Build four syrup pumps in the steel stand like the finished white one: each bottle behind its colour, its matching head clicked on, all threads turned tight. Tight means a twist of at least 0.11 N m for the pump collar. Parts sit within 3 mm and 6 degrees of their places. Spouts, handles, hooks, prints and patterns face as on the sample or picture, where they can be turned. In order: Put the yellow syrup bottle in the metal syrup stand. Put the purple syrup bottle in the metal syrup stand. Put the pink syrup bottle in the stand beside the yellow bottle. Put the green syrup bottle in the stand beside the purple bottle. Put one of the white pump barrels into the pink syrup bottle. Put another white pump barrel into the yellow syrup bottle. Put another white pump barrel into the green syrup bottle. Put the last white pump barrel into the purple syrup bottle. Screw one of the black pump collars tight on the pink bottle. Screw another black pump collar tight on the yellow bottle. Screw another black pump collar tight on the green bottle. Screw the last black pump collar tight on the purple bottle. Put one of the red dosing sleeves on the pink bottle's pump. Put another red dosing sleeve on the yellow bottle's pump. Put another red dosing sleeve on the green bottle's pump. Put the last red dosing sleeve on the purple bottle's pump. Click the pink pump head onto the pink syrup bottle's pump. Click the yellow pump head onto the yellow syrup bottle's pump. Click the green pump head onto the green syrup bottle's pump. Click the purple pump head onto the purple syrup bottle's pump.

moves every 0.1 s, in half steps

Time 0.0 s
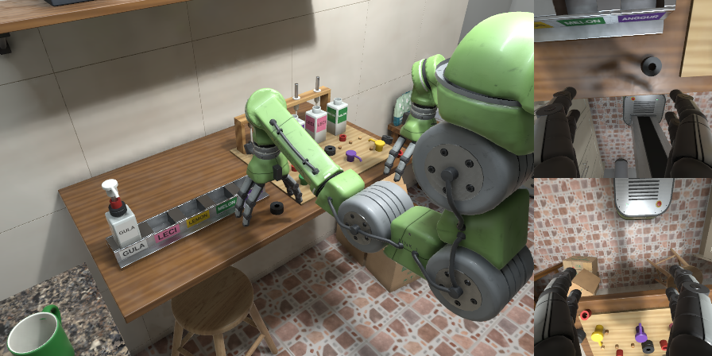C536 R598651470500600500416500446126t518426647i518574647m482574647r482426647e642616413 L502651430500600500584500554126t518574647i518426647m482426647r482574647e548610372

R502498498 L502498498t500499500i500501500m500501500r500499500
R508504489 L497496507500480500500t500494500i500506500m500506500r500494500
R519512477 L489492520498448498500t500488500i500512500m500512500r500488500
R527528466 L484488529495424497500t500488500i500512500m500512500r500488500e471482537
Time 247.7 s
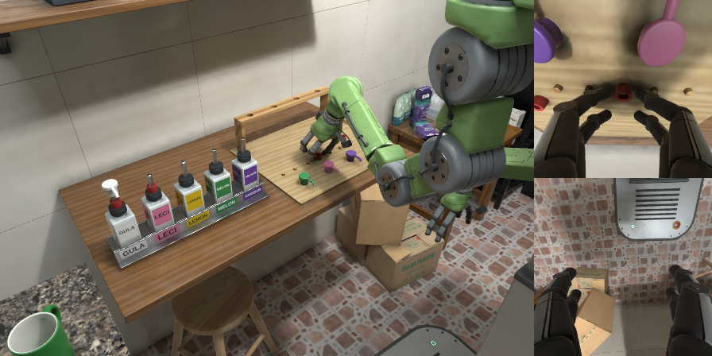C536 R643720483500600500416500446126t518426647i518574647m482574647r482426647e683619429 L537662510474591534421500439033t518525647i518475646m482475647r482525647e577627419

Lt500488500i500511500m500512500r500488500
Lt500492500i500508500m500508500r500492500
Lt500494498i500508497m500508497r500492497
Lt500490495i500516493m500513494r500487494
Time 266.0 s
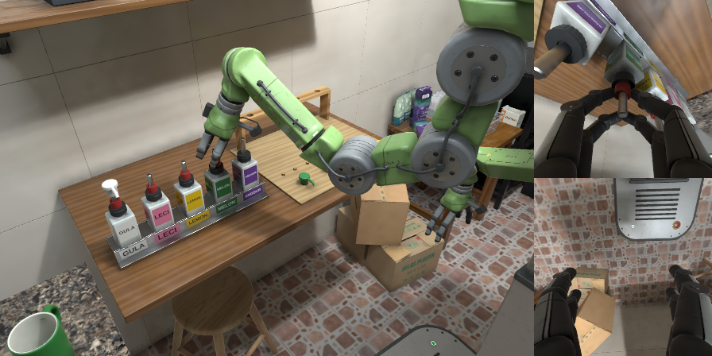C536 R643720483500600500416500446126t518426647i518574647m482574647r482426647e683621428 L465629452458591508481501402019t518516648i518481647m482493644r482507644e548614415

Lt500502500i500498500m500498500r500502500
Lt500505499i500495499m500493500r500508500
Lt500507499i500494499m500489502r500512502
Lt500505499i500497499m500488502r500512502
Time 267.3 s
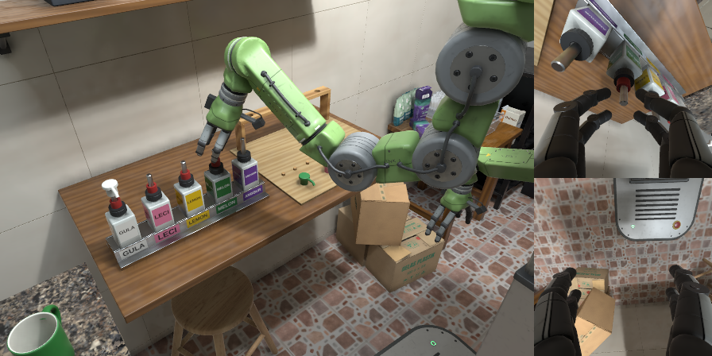C536 R643720483500600500416500446126t518426647i518574647m482574647r482426647e683621428 L468623452458590509481501402034t518525647i518475647m482475646r482525646e549611416

L574454505498512502500
L593464511498516502500
L603476513497518505500
L606486517497518505500
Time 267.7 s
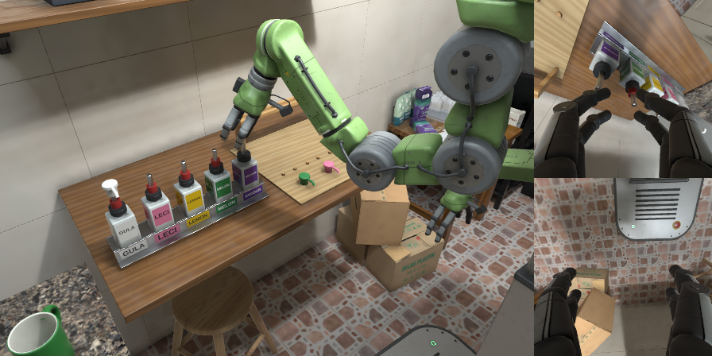C536 R643720483500600500416500446126t518426647i518574647m482574647r482426647e683621428 L486615454456589512470498405034t518525647i518475647m482475646r482525646e560611413

L606496523497520505500
L607504529499522504500
L606514533499522504500
L604520537499524504500
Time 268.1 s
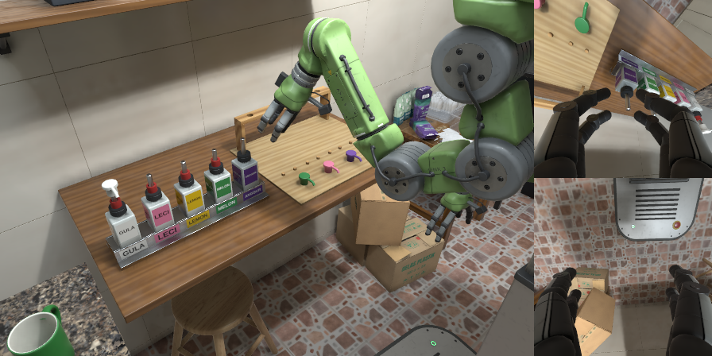C536 R643720483500600500416500446126t518426647i518574647m482574647r482426647e683621428 L508615460455587518456496410034t518525647i518475647m482475646r482525646e573614408

L603524540499526506500
L601526544499526506500
L599530544499526506500
L598532546499526506500
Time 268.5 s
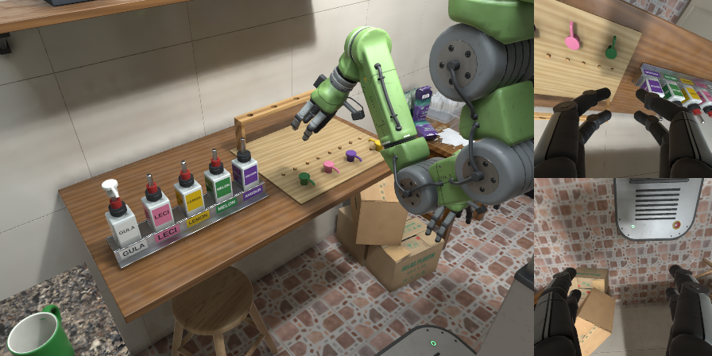C536 R643720483500600500416500446126t518426647i518574647m482574647r482426647e683621428 L526619468454585524443492418034t518525647i518475647m482475646r482525646e582620403

L598534548499528506500
L594534549501528506500
L594534549503526506500
L594534549503526506500
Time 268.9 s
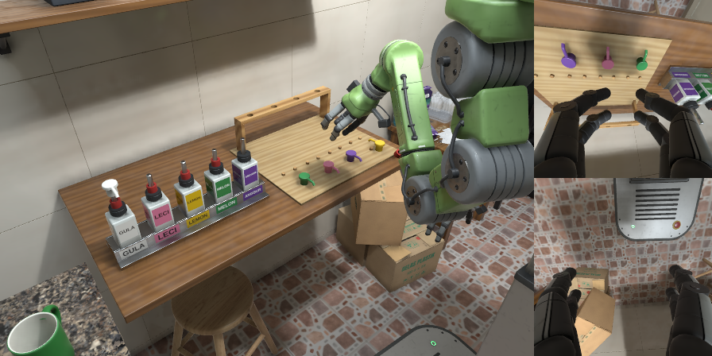C536 R643720483500600500416500446126t518426647i518574647m482574647r482426647e683621428 L546627479455583533429488431034t518525647i518475647m482475646r482525646e585624400

L594534549501526506500
L594534549503526506500
L594536549503526506500
L594536547503524504500
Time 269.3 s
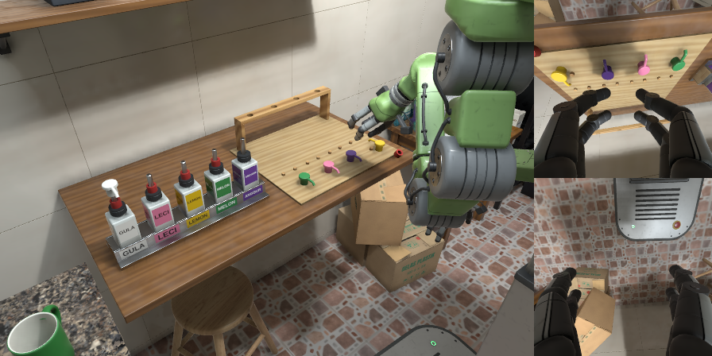C536 R643720483500600500416500446126t518426647i518574647m482574647r482426647e683621428 L569635491457580543417484446034t518525647i518475647m482475646r482525646e586628401

L594536547503522504500
L592536549505522503500
L590540551505522503500
L588542550503520504500
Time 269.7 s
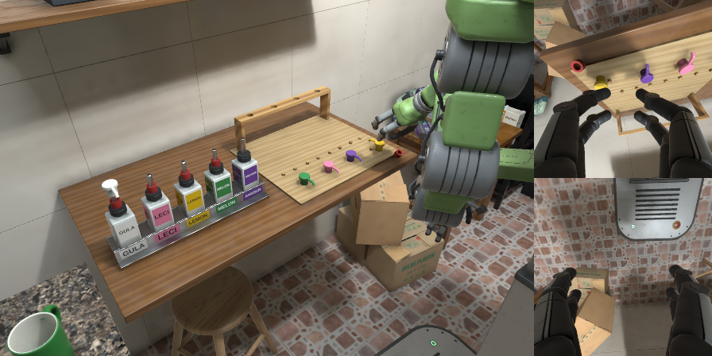C536 R643720483500600500416500446126t518426647i518574647m482574647r482426647e683621428 L588643502462577550411482459034t518525647i518475647m482475646r482525646e589630406

L579546545502516502500
L567548541502512502500
L543544530502508500500
L521534519
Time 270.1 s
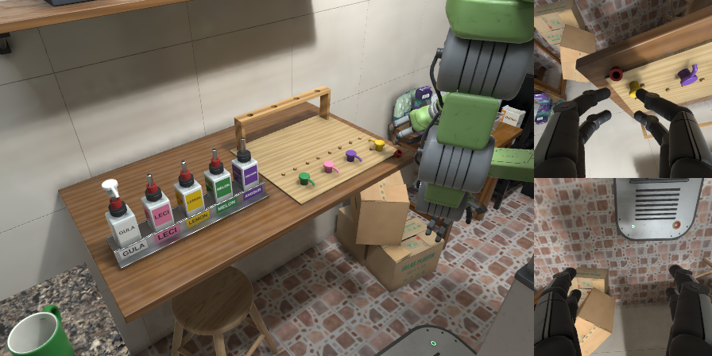C536 R643720483500600500416500446126t518426647i518574647m482574647r482426647e683621428 L602652511464576554408480467034t518525647i518475647m482475646r482525646e593631411

L507520507
L502508500502502500500
hold
L498498498
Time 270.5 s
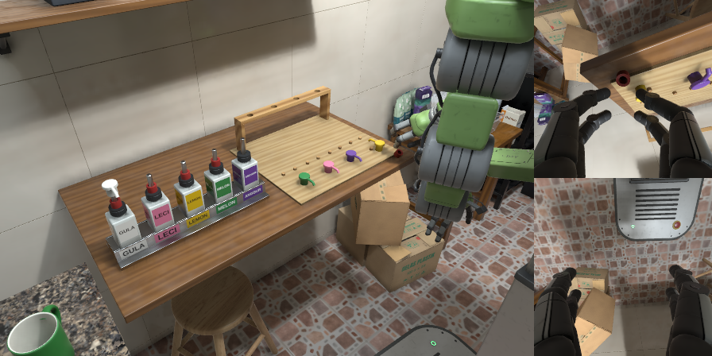C536 R643720483500600500416500446126t518426647i518574647m482574647r482426647e683621428 L604655512465576555407481467034t518525647i518475647m482475646r482525646e593631411

hold
hold
hold
L496500499
hold
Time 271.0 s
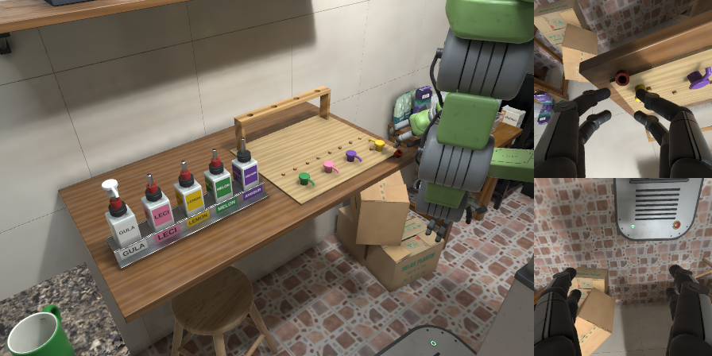C536 R643720483500600500416500446126t518426647i518574647m482574647r482426647e683621428 L603655512465576555407481468034t518525647i518475647m482475646r482525646e593631411

hold
hold
L498516500
L495534505502500502500
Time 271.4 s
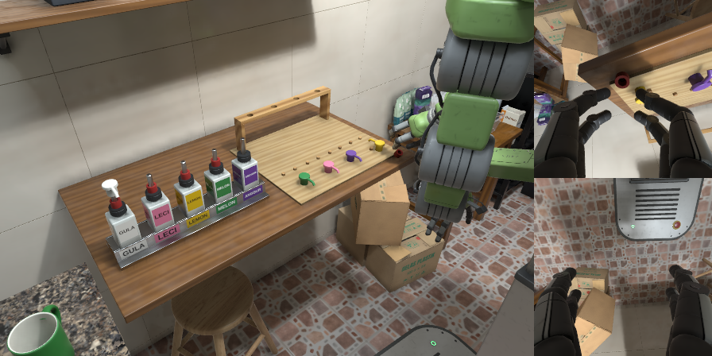C536 R643720483500600500416500446126t518426647i518574647m482574647r482426647e683621428 L603657512465576555407481467034t518525647i518475647m482475646r482525646e593631411

L495538505
L494528503
L496516501
hold
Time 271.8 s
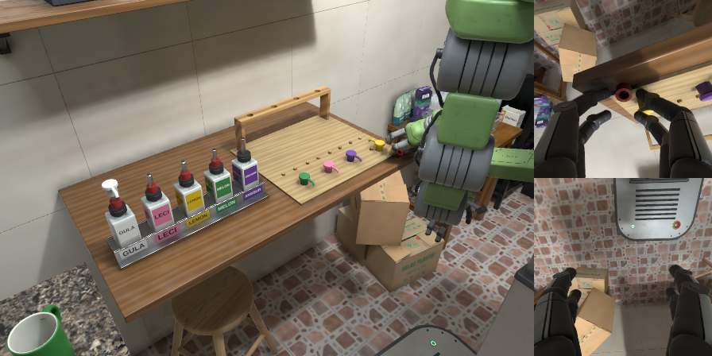C536 R643720483500600500416500446126t518426647i518574647m482574647r482426647e683621428 L602663513465575556407481467034t518525647i518475646m482475646r482525646e592632410

hold
Lt500497500i500502500m500502500r500498500
Lt500491500i500508500m500507500r500492500
Lt500488500i500511500m500511500r500489500
Lt500495500i500511500m500511500r500489500
Li500501500m500504500r500495500
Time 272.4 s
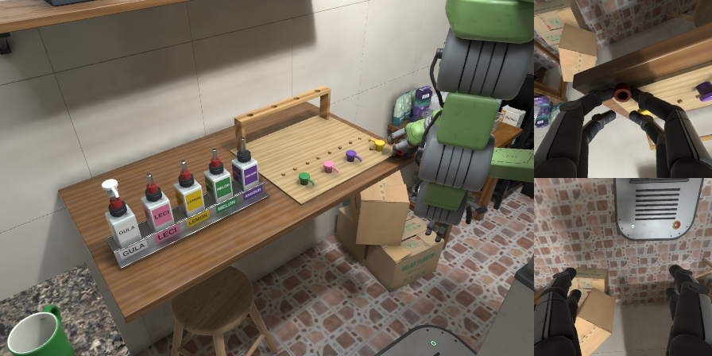C536 R643720483500600500416500446126t518426647i518574647m482574647r482426647e683621428 L602663513465575556407481467019t518517647i518481647m482484646r482516646e592632410

Li500499499m500504500r500496500
Lt500491497i500509497m500506498r500494498
Lt500485495i500518493m500514494r500486494
Lt500482493i500524490m500518491r500482491
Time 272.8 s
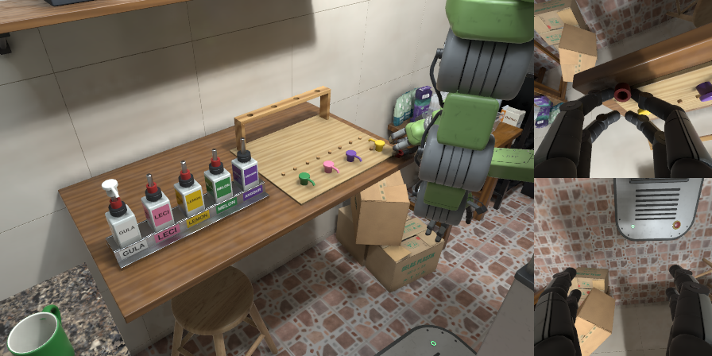C536 R643720483500600500416500446126t518426647i518574647m482574647r482426647e683621428 L602663513465575556407481467018t518516647i518482647m482491644r482509645e592632410

Lt500484493i500524490
Lt500486495i500521492m500508496r500492496
Lt500491497i500515496m500502500r500498500
Lt500493497i500512496m500500501r500500501
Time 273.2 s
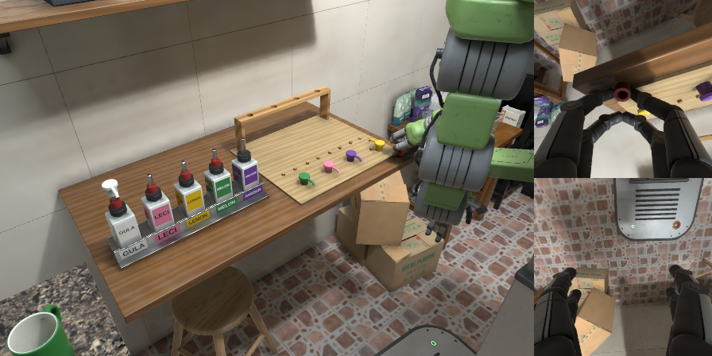C536 R643720483500600500416500446126t518426647i518574647m482574647r482426647e683621428 L602663513465575556407481467016t518515647i518482647m482494643r482506643e592632410

L499496496t500492497
L501480494r500499499
L503462492
L488450490498496498500
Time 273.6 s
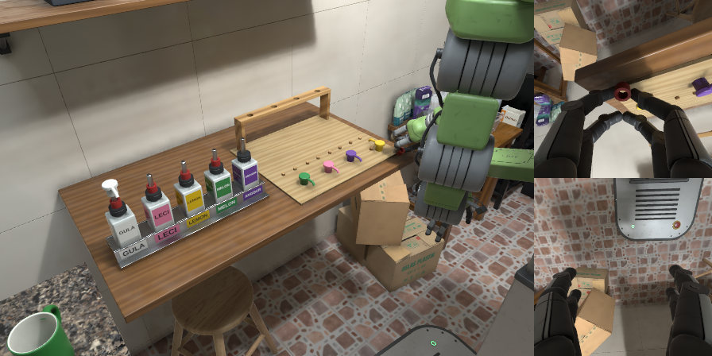C536 R643720483500600500416500446126t518426647i518574647m482574647r482426647e683621428 L602659512465575556407481468017t518515647i518482647m482493644r482507644e593632410

L466446489497492496500
L436448491495488495500t500491497i500513496m500503499r500498499
L412450493493484495500t500489496i500516494m500505497r500495498
L400456492493480493500t500488495i500518493m500507496r500493497
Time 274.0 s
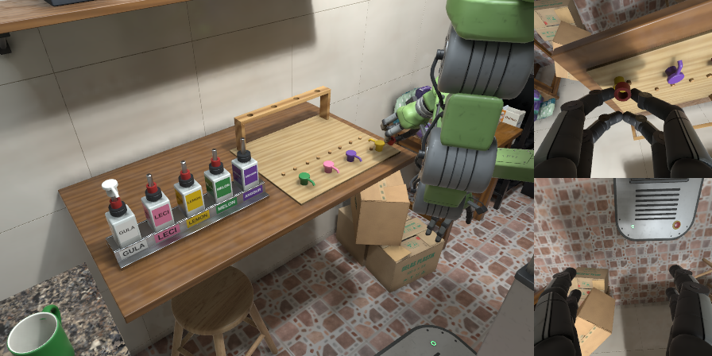C536 R643720483500600500416500446126t518426647i518574647m482574647r482426647e683621428 L593649510464578552409483462017t518515647i518482647m482493644r482507644e591630412

L396464491493478493500t500486494i500520492m500508496r500491496
L395466487491478491500t500485494i500522491m500510495r500490495
L396466481491476491500t500484493i500524489m500511494r500488494
L397466475493474491500
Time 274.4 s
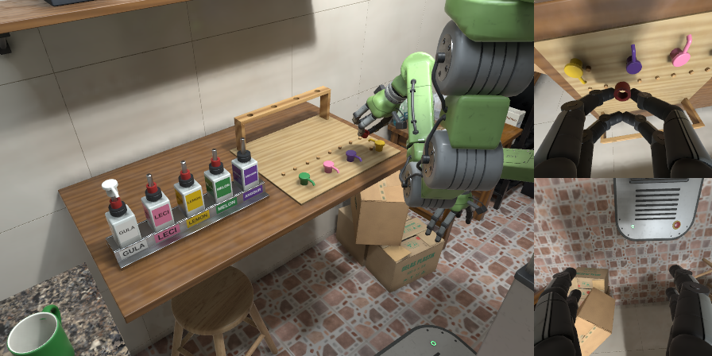C536 R643720483500600500416500446126t518426647i518574647m482574647r482426647e683621428 L568641507462583540416486448016t518515647i518483647m482494643r482506643e587627416

L396466469492474489500
L397466462492474489500i500523490
L401468460492474489500
L401470458492474487500
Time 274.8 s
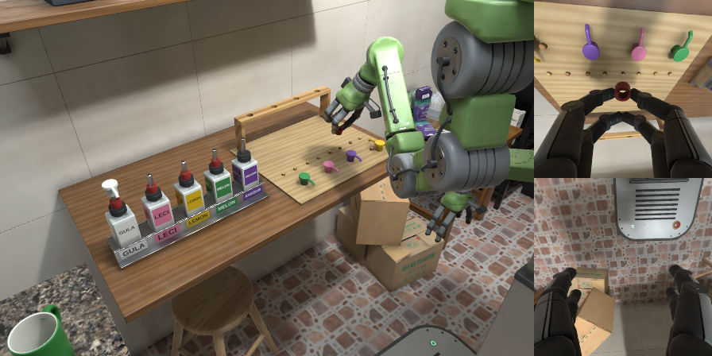C536 R643720483500600500416500446126t518426647i518574647m482574647r482426647e683621428 L546634500463589528426490434016t518515647i518483647m482494643r482505643e581623420

L403468456494472487500
L404468453496472488500
L404470451496474488500t500488496i500517494m500505498r500495498
L404470449496476488500t500492497i500511496m500500501r500500501
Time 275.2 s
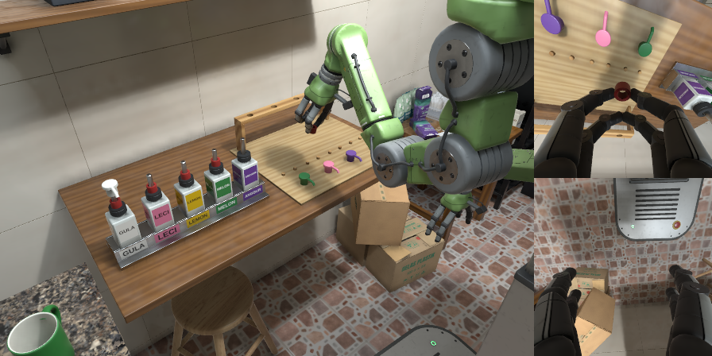C536 R643720483500600500416500446126t518426647i518574647m482574647r482426647e683621428 L528629491467592519438494422016t518515647i518483647m482494643r482505643e572616423

L406470449496476488500
L406470449496476488500i500512496m500501500
L406470449498478488500r500499499
L403470447501480490500
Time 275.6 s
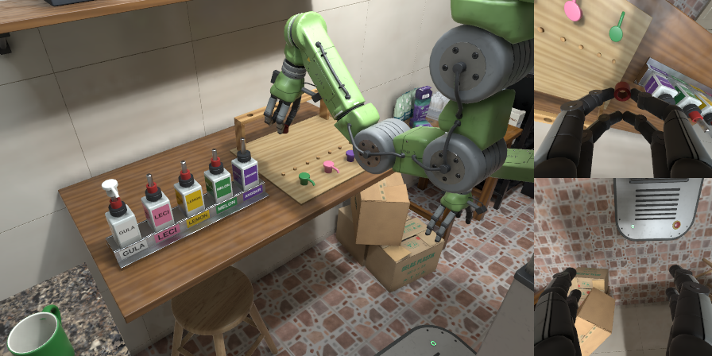C536 R643720483500600500416500446126t518426647i518574647m482574647r482426647e683621428 L505622479475596511453498412017t518515647i518482647m482493644r482507644e561607424

L405472447501480492500
L410476449499482492500
L419480455499488494500t500490496i500515495m500503498r500496498
L438488465500492498500t500489496i500517494m500506497r500494497
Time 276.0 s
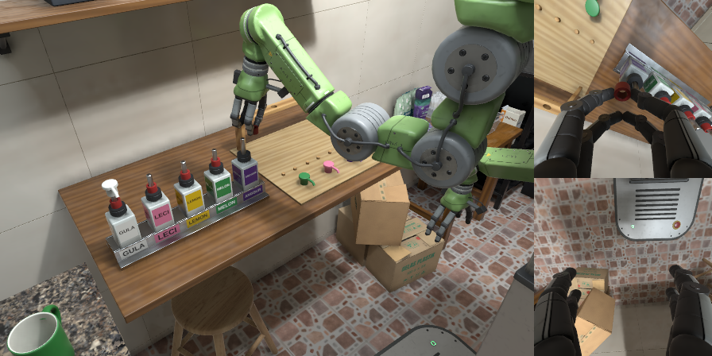C536 R643720483500600500416500446126t518426647i518574647m482574647r482426647e683621428 L486617469480598508464501407017t518515647i518482647m482493644r482507644e549598424

L460498477t500487495i500519493m500507497r500492497
L484500488t500489496i500517494m500505498r500495498
Lt500492497i500512496m500501500r500499500e514464488
L504498499
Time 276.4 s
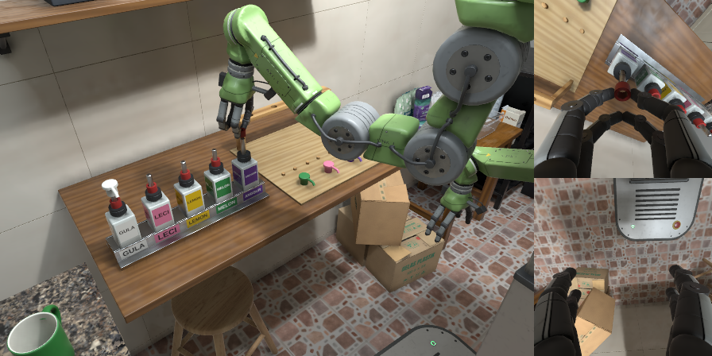C536 R643720483500600500416500446126t518426647i518574647m482574647r482426647e683621428 L480617465480598508466501406016t518515647i518483647m482493644r482506644e546598423

hold
Lm500501499
hold
hold
L504498499
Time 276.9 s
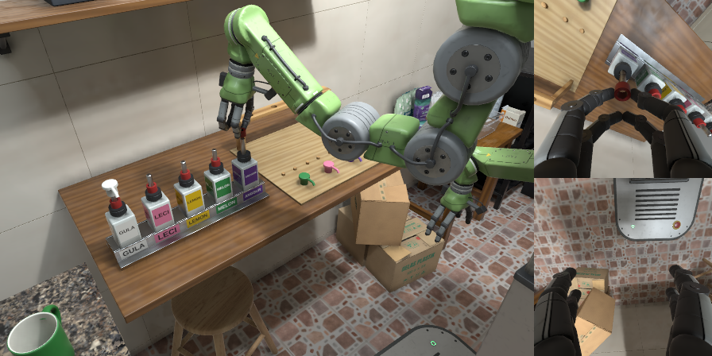C536 R643720483500600500416500446126t518426647i518574647m482574647r482426647e683621428 L480617466480598508466501406017t518515647i518482647m482493644r482507644e546598423

L506498499
hold
hold
hold
L502500500
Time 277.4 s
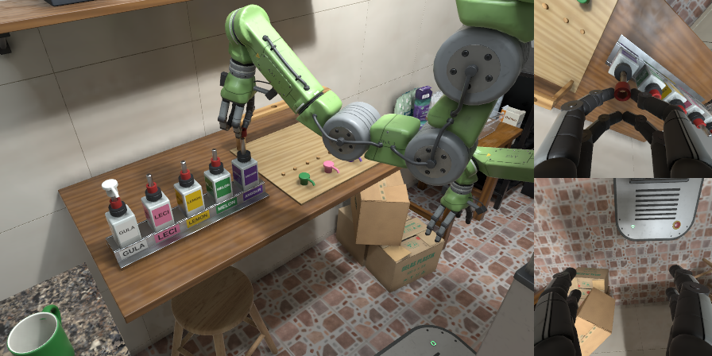C536 R643720483500600500416500446126t518426647i518574647m482574647r482426647e683621428 L481617466480598508466501406017t518515647i518482647m482493644r482507644e546598423

L502504500498500502500
L504510499
L504518499e508512497
L502526498e509512495
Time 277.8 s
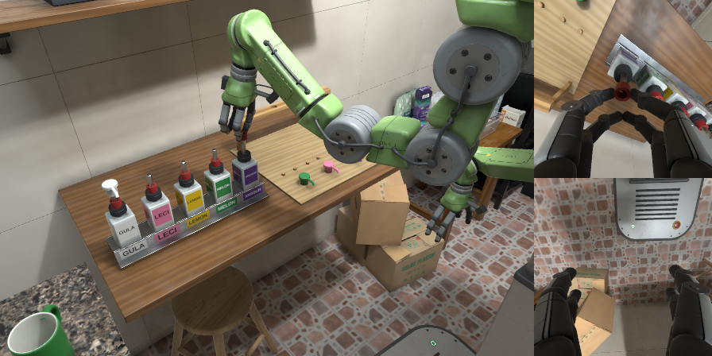C536 R643720483500600500416500446126t518426647i518574647m482574647r482426647e683621428 L481620466479598507466500406017t518515647i518482647m482493644r482507644e547600423

L502534498e511516492
L502536498e511518492
L502534500e511516492
L504528499
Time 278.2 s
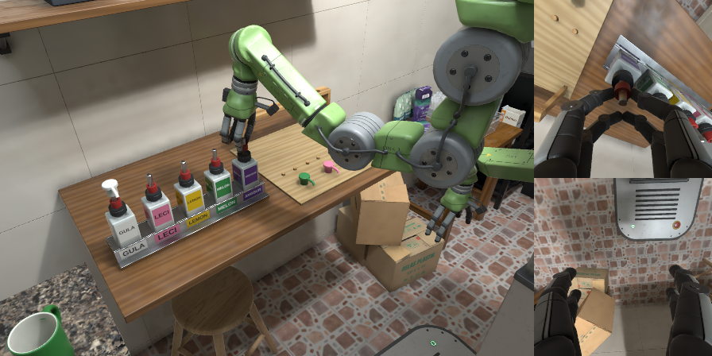C536 R643720483500600500416500446126t518426647i518574647m482574647r482426647e683621428 L481628466479598507466500406017t518515647i518482647m482493644r482507644e549603422

L504520499
L502510498
L502502498t500494498i500509497
Lt500498499i500503499m500501500r500499500
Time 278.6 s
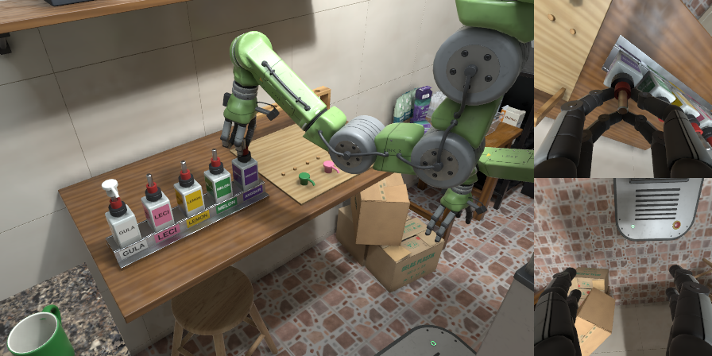C536 R643720483500600500416500446126t518426647i518574647m482574647r482426647e683621428 L481630466479598507466500406017t518516647i518482647m482493644r482507644e549605421

Lt500501500i500499500m500499500r500501500
Lt500501500i500499500m500498500r500502500
Lt500502500i500498500m500498500r500503500
Lt500502500i500498500m500497500r500503500
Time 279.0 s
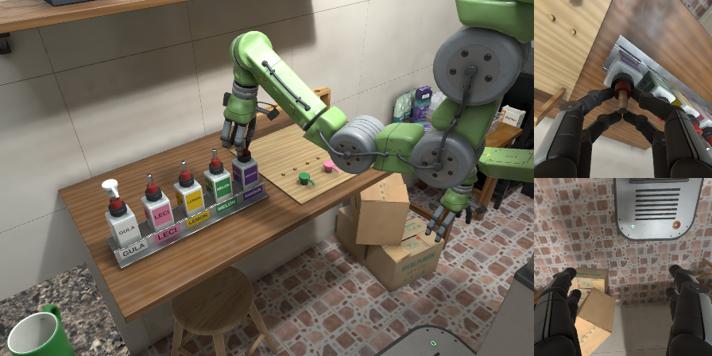C536 R643720483500600500416500446126t518426647i518574647m482574647r482426647e683621428 L481630466479598507466500406022t518518647i518480647m482491644r482509644e549605421

Lt500505500i500495500m500493501r500508501
Lt500505500m500489502r500511502
Lt500504499i500498499m500490502r500511502
Lm500492501
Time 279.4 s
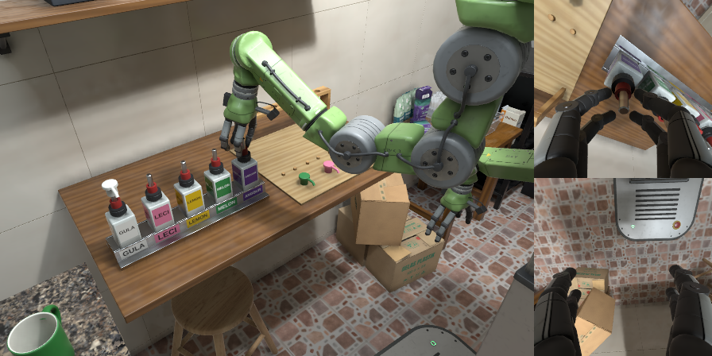C536 R643720483500600500416500446126t518426647i518574647m482574647r482426647e683621428 L481630466479598507466500406030t518523647i518476647m482482645r482518646e549605421

Lm500495501r500505501
hold
hold
hold
L504478499t500505500i500495500m500495500r500506500
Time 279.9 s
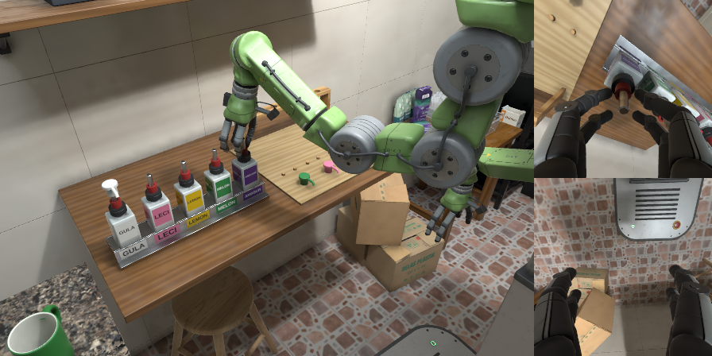C536 R643720483500600500416500446126t518426647i518574647m482574647r482426647e683621428 L481630466479598507466500406030t518523646i518477646m482477646r482522646e549605421

L508456499
Re500502500 L512436498500502502500m500495500e502454502
L518432499500504500500
L525448504500504500500
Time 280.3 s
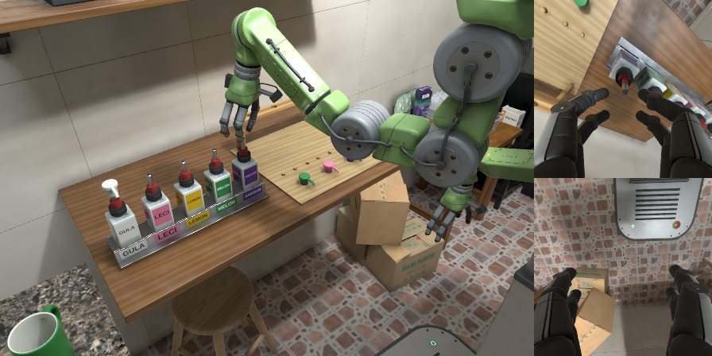C536 R643720483500600500416500446126t518426647i518574647m482574647r482426647e683621428 L484617466479597508464500407040t518528646i518472646m482472646r482528646e550597421

L534476511500504498500
L552500523500506498500
L571516532500506500500
L586530536500508500500
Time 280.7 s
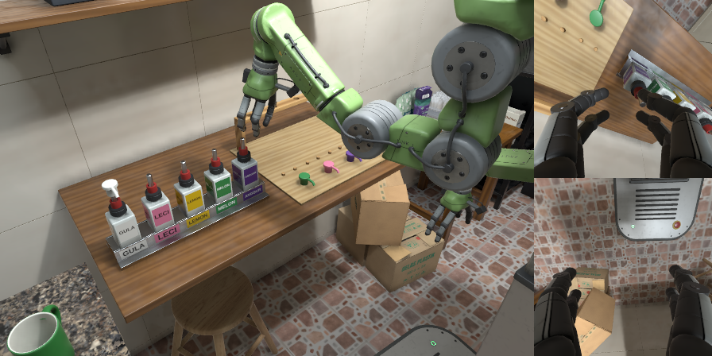C536 R643720483500600500416500446126t518426647i518574647m482574647r482426647e683621428 L496618472479597508461500408040t518528646i518472646m482472646r482528646e556597422

L590534537500510498500
L593540539500510498500
L593542541500512498500
L591544539500512498500
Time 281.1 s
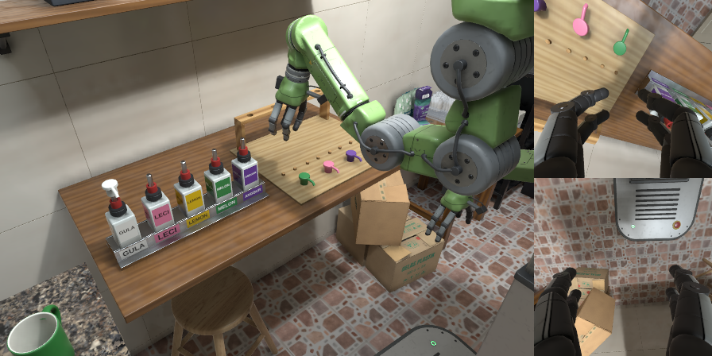C536 R643720483500600500416500446126t518426647i518574647m482574647r482426647e683621428 L515627480480598510453499412040t518528646i518472646m482472646r482528646e565604421

L589542540500510498500
L590546537499510496500
L586546536499510496500
L575548531500508498500
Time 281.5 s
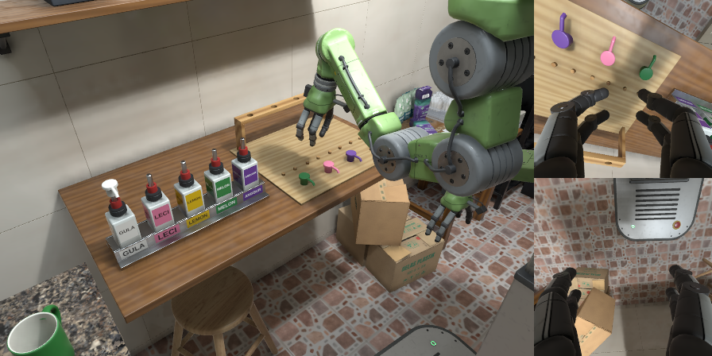C536 R643720483500600500416500446126t518426647i518574647m482574647r482426647e683621428 L533637489482598510447499415040t518528646i518472646m482472646r482528646e573611421

L560546526500506498500
L541554516500506498500
L524560509
L510556503502504500500
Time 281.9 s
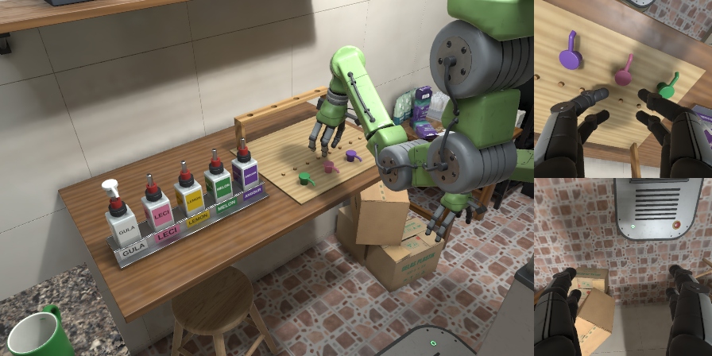C536 R643720483500600500416500446126t518426647i518574647m482574647r482426647e683621428 L541649492483598510444499417040t518528646i518472646m482472646r482528646e576618420

L504542499
L502522498
L500506498
hold
hold
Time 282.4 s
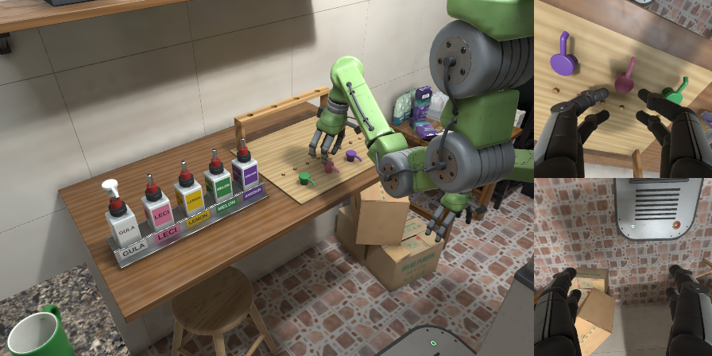C536 R643720483500600500416500446126t518426647i518574647m482574647r482426647e683621428 L541653492483598511444500417040t518528646i518472646m482472646r482528646e577621419

hold
hold
L499498496
hold
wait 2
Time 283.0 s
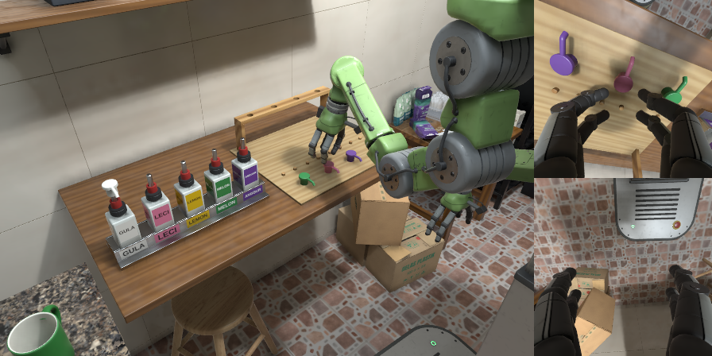C536 R643720483500600500416500446126t518426647i518574647m482574647r482426647e683621428 L541653492483598511444500417040t518528646i518472646m482472646r482528646e577621419

Re503510495 L502514498500496498500e498514502
L502530498500492498500
L502532498
L502522500
